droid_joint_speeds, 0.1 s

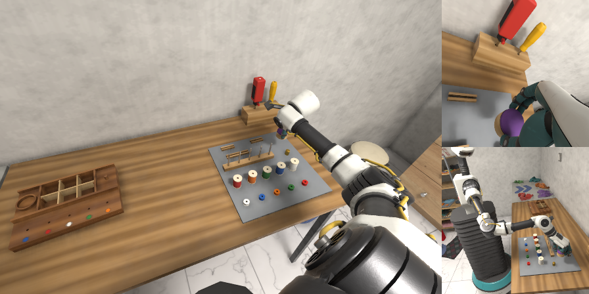R joints 10 59 81 34 -64 43, 444 -661 905, 0 -1 -100, 69 -72 1, 40, tips 16 16 125, 23 71 125, 6 71 125, -10 40 59, -21 39 54. Torso joints 348. Base. Head -37 43. Camera 74 -56 1453, 56 -44 -70, -60 -80 2

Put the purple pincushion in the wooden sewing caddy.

[-0.29, 0.29, 0.24, 0.18, 0.06, 0.30, 0.74, 0.000, 0.000, 0.000, 0.000, 0.000, 0.000, 0.000, 0.000, 0.000, 0.000, 0.000, 0.000, 0.000, 0.000, 0.000, 0.000, 0.000, 0.000, 0.00, 0.00, 0.00]
